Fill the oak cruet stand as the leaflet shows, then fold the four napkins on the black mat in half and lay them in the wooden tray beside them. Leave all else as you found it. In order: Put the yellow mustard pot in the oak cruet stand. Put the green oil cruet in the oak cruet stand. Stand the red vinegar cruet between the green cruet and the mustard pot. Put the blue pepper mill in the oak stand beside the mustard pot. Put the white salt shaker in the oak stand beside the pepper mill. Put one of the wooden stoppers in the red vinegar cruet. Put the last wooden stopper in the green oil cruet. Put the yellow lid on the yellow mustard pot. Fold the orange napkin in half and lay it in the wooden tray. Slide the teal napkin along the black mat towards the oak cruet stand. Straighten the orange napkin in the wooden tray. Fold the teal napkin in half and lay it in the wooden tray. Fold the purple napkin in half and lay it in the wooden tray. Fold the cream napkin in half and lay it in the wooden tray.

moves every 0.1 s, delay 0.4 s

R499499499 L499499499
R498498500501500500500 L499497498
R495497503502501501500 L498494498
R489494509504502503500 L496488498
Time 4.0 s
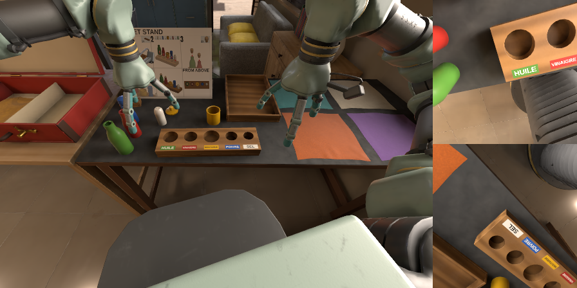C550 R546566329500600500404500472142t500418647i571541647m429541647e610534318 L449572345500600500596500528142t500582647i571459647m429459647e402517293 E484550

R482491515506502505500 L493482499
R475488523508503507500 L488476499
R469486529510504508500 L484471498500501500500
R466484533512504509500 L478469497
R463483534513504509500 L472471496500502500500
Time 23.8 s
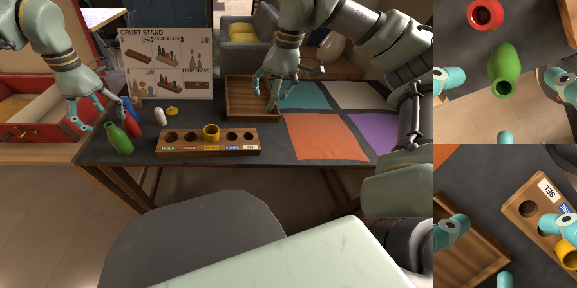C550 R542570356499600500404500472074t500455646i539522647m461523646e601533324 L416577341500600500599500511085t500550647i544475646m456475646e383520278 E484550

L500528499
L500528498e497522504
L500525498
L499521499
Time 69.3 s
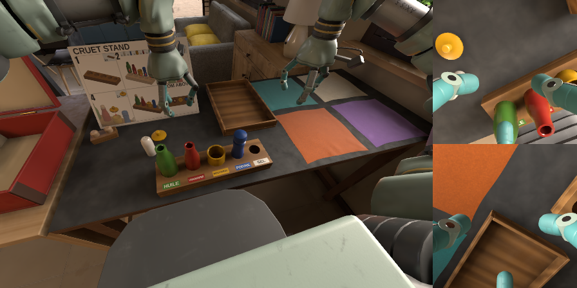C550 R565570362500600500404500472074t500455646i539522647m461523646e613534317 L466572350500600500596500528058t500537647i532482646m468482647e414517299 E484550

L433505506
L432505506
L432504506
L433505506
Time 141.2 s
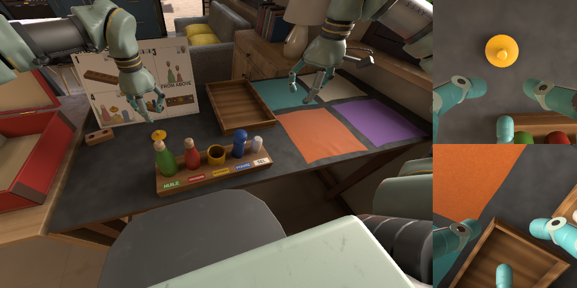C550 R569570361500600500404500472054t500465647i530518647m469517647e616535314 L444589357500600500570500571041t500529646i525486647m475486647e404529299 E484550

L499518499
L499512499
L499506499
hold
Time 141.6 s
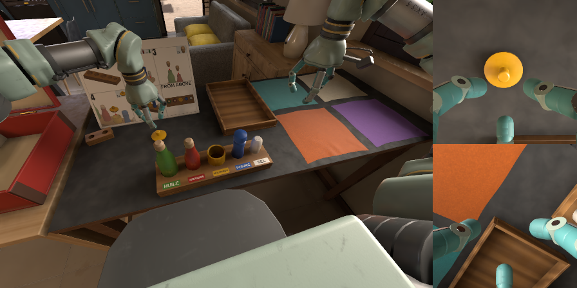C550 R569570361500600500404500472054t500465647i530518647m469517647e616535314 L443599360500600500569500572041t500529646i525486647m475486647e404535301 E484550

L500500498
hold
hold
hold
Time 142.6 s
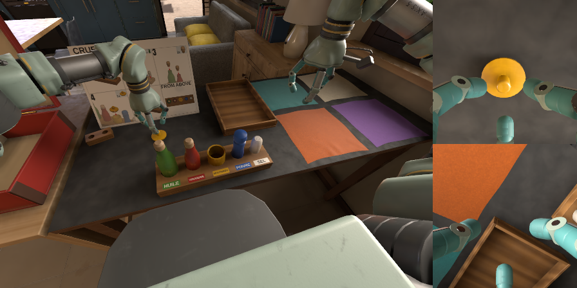C550 R569570361500600500404500472054t500465647i530518647m469517647e616535314 L443603360500600500569500572040t500528646i524486646m476486646e404537301 E484550

L499515498t500501501i503498502m497498502
L499514498
L499510498t500501501
L499507498
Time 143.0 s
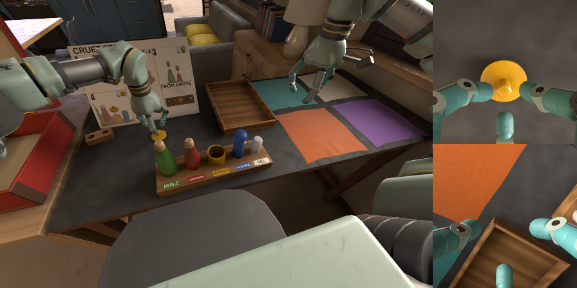C550 R569570361500600500404500472054t500465647i530518647m469517647e616535314 L443607360500600500569500572029t500524646i519489645m481489645e404540301 E484550

hold
L500501499m499500500
hold
L500499499
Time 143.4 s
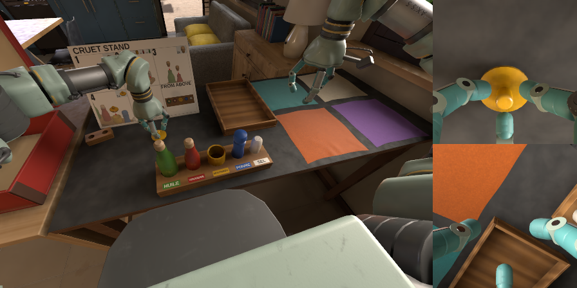C550 R569570361500600500404500472054t500465647i530518647m469517647e616535314 L443612360500600500569500572033t500525646i521488646m479488646e403542302 E484550

hold
hold
Lt500491500i493504500m507504500
Lt500498499i498501499m502501499
Lt500494498i492504497m508504497
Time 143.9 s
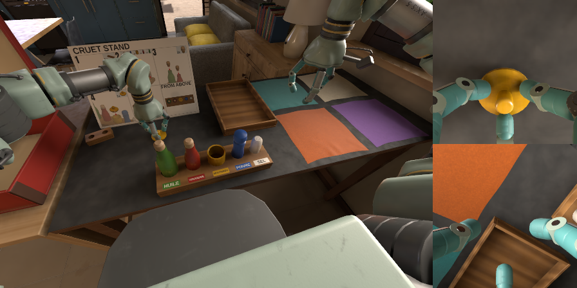C550 R572565356500600500404500472054t500465647i530518647m469517647e619531310 L446608355500600500569500572033t500525647i521488646m478488646e407538297 E484550

Lt500495500i496502500m504502500
Lt500497501i498501501m502501501
Lt500497501i499501502m501501502
Lt500497500i498502501m503502501
Lt500495498i495503498m505503498
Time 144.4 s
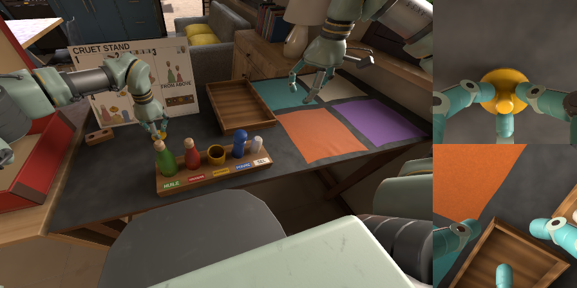C550 R572565356500600500404500472054t500465647i530518647m469517647e619531310 L446608355500600500569500572020t500518646i515491645m485491645e407538297 E484550

Lt500490495i488507493m512507493
Lt500487493i484509490m515509490
Li486508492m514508492
Li486508492
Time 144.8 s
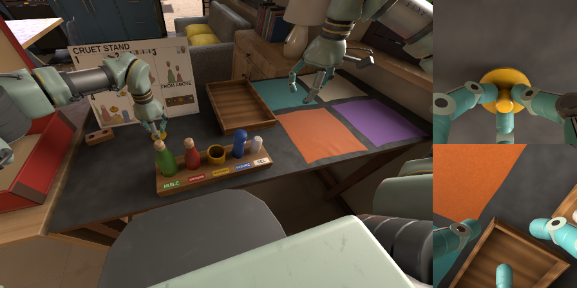C550 R569570361500600500404500472054t500465647i530518647m469517647e616535314 L443612360500600500569500572015t500515647i514492647m486492647e403543302 E484550

hold
hold
L500496499
L500492498
L501485498
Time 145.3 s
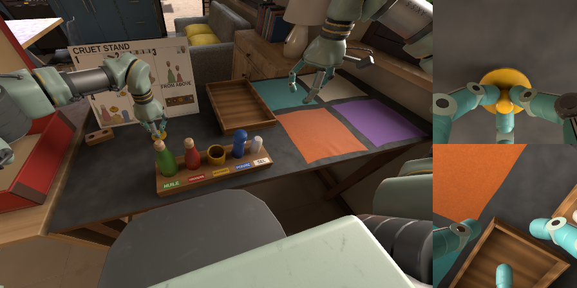C550 R569570361500600500404500472054t500465647i530518647m469517647e616535314 L443612360500600500569500572012t500513645i512493645m488493645e404543302 E484550

L502478498
L503471498
L505467498
L511466496
L519466494
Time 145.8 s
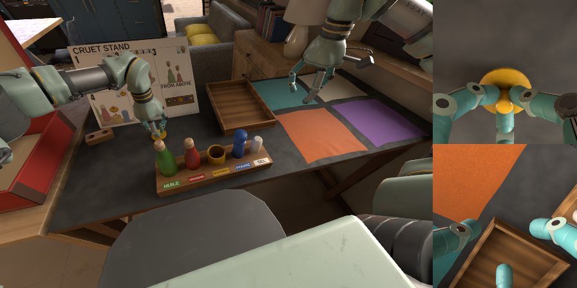C550 R572565356500600500404500472054t500465647i530518647m469517647e619531310 L446605355500600500569500572012t500513645i512493645m488493645e407536297 E484550

L530468491
L538470489
L545472487
L550473486
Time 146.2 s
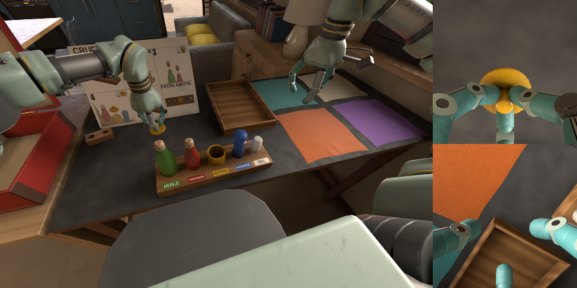C550 R572565356500600500404500472054t500465647i530518647m469517647e619531310 L449595354500600500569500572012t500513645i512493645m488493645e409529296 E484550

L552474485
L552474485
L552474485e536489508
L551474485
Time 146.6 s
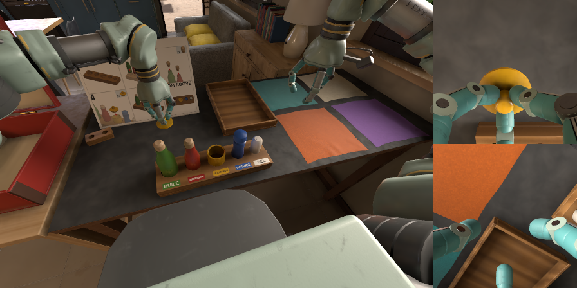C550 R572565356500600500404500472054t500465647i530518647m469517647e619531310 L461586351500600500569500572012t500513645i512493645m488493645e416523298 E484550

L549476482
L545479479
L539483473i487509492
L532488468
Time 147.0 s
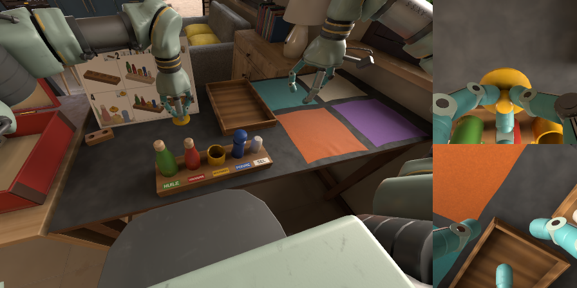C550 R569570361500600500404500472054t500465647i530518647m469517647e616535314 L475583352500600500569500572012t500513645i512493645m488493645e424523305 E484550

L526491464
L521495461
L518498462
L516501465
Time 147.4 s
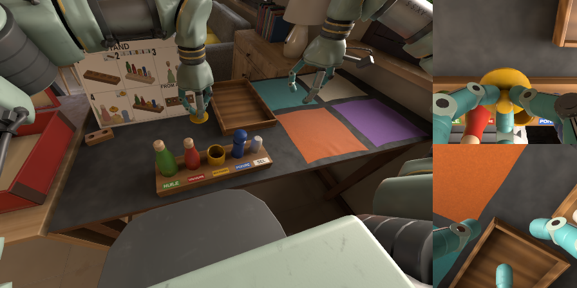C550 R569570361500600500404500472054t500465647i530518647m469517647e615535314 L490576345500600500569500572012t500513645i512493645m488493645e431519306 E484550

L513507473
L509513480
L505519488
L501522494
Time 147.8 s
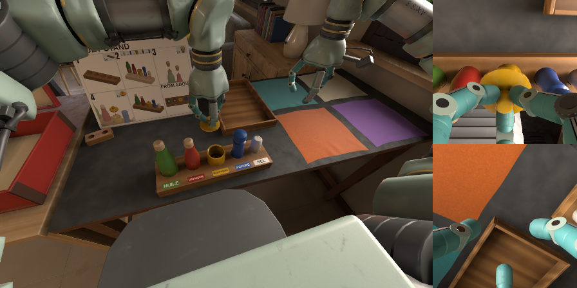C550 R568570361500600500404500472054t500465647i530518647m469517647e615535314 L497575333500600500569500572012t500513645i512493645m488493645e432518305 E484550

L500524497
L499525498
L499524499
L499521499
